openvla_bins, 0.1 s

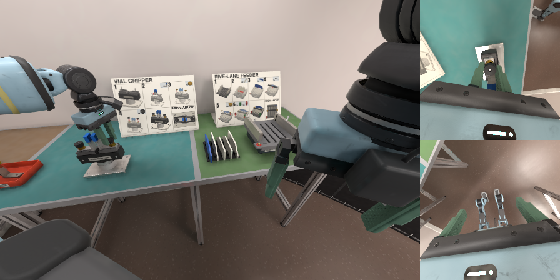R 147 85 190, 0 79 61, 93 23 -30, 110. L -372 -4 517, 0 80 60, -21 59 -78, 25. Base. Camera 1269, 0 -79 -61

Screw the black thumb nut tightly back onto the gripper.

128 128 128 128 128 128 255 128 128 128 127 162 154 0 128 128 128
